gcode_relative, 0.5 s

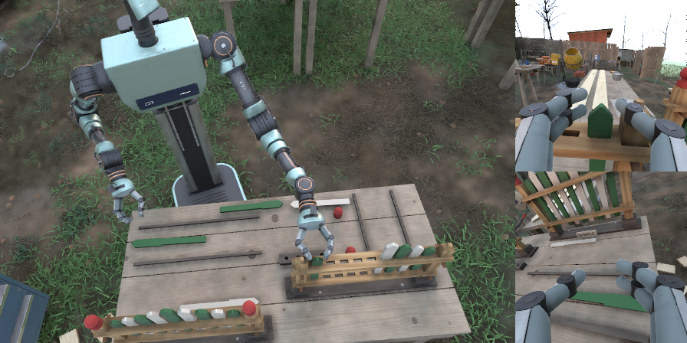R 413 -262 198, 87 8 -48, -5 -97 -25, 38, tips 0 -28 145, 12 27 146, -12 26 146. L 819 294 301, 97 -24 1, -24 -97 1, 35, tips 0 27 146, 12 -25 147, -12 -25 146. Base. Camera 1147 71 1323, -55 12 -82, 32 94 -8

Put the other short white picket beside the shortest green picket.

T2 G91 G1 X-16.9 Y4.2 Z1.9 A0.0 B0.0 C0.0 S37.0
T2 M100 (index) 0.0 -1.4 0.0
T2 M100 (middle) 0.0 -1.0 0.1
